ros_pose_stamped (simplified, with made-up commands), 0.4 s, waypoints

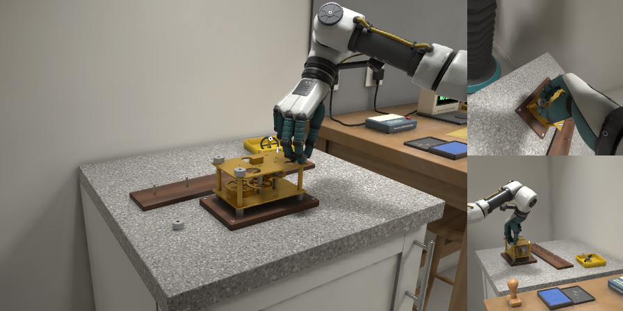R 441 -407 977, 1 0 -100, 24 97 0, 18, tips 16 31 124, 24 63 125, 7 63 125, -10 41 66, -21 39 60. Base. Camera 200 306 1227, 45 -83 -32, -88 -48 0
pose: {position: {x: 0.4407, y: -0.4074, z: 0.9773}, orientation: {x: 0.121, y: 0.993, z: 0.000, w: 0.003}}
gripper: {position: 0.0178}
thumb: {thumb_x: 0.0155, thumb_y: 0.0306, thumb_z: 0.1243}
index: {index_x: 0.0239, index_y: 0.0634, index_z: 0.1252}
middle: {middle_x: 0.0068, middle_y: 0.0634, middle_z: 0.1252}
ring: {ring_x: -0.0099, ring_y: 0.0405, ring_z: 0.0661}
little: {little_x: -0.0213, little_y: 0.0389, little_z: 0.0596}
base: {forward: 0.0000, left: 0.0000, turn_left: 0.000}

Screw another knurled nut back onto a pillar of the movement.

pose: {position: {x: 0.4412, y: -0.4068, z: 0.9764}, orientation: {x: 0.168, y: 0.986, z: -0.001, w: 0.000}}
gripper: {position: 0.0000}
thumb: {thumb_x: 0.0157, thumb_y: 0.0358, thumb_z: 0.1229}
index: {index_x: 0.0230, index_y: 0.0602, index_z: 0.1243}
middle: {middle_x: 0.0066, middle_y: 0.0598, middle_z: 0.1244}
little: {little_x: -0.0209, little_y: 0.0387, little_z: 0.0598}
base: {forward: 0.0001, left: 0.0000, turn_left: 0.000}
